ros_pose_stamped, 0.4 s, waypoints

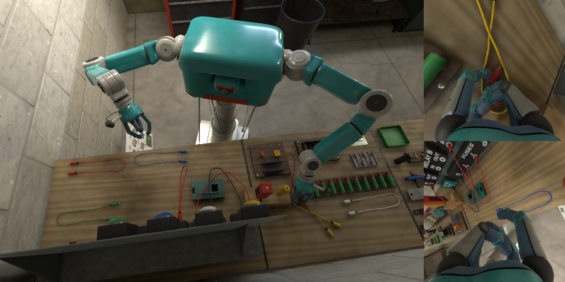R 432 -281 1109, 43 43 -79, -73 -35 -59, 0, tips 0 22 80, 15 0 123, 0 -7 98, -15 0 123. L 526 405 878, 58 14 -80, 78 18 60, 0, tips 0 -22 80, 15 0 123, 0 8 98, -15 0 123. Base. Camera 755 34 1860, -41 -6 -91, -17 98 1
right_pose: {position: {x: 0.4318, y: -0.2810, z: 1.1094}, orientation: {x: -0.817, y: 0.478, z: -0.079, w: 0.312}}
right_gripper: {position: 0.0000}
right_thumb: {thumb_x: 0.0000, thumb_y: 0.0222, thumb_z: 0.0800}
right_index: {index_x: 0.0155, index_y: 0.0000, index_z: 0.1233}
right_middle: {middle_x: 0.0000, middle_y: -0.0074, middle_z: 0.0983}
right_ring: {ring_x: -0.0151, ring_y: 0.0000, ring_z: 0.1230}
left_pose: {position: {x: 0.5265, y: 0.4048, z: 0.8783}, orientation: {x: 0.590, y: 0.743, z: 0.249, w: 0.196}}
left_gripper: {position: 0.0000}
left_thumb: {thumb_x: 0.0000, thumb_y: -0.0219, thumb_z: 0.0798}
left_index: {index_x: 0.0149, index_y: 0.0000, index_z: 0.1234}
left_middle: {middle_x: 0.0000, middle_y: 0.0079, middle_z: 0.0976}
left_ring: {ring_x: -0.0146, ring_y: 0.0000, ring_z: 0.1229}
base: {forward: 0.0000, left: 0.0000, turn_left: 0.000}

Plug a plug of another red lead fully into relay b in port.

right_pose: {position: {x: 0.4318, y: -0.2810, z: 1.1093}, orientation: {x: -0.817, y: 0.478, z: -0.079, w: 0.312}}
right_thumb: {thumb_x: 0.0000, thumb_y: 0.0236, thumb_z: 0.0854}
right_index: {index_x: 0.0154, index_y: 0.0000, index_z: 0.1233}
right_middle: {middle_x: 0.0000, middle_y: -0.0173, middle_z: 0.0873}
right_ring: {ring_x: -0.0143, ring_y: 0.0000, ring_z: 0.1227}
left_pose: {position: {x: 0.5262, y: 0.4040, z: 0.8732}, orientation: {x: 0.591, y: 0.742, z: 0.249, w: 0.196}}
left_thumb: {thumb_x: 0.0000, thumb_y: -0.0234, thumb_z: 0.0851}
left_index: {index_x: 0.0148, index_y: 0.0000, index_z: 0.1234}
left_middle: {middle_x: 0.0000, middle_y: 0.0168, middle_z: 0.0869}
left_ring: {ring_x: -0.0148, ring_y: 0.0000, ring_z: 0.1230}
base: {forward: -0.0001, left: 0.0000, turn_left: 0.001}
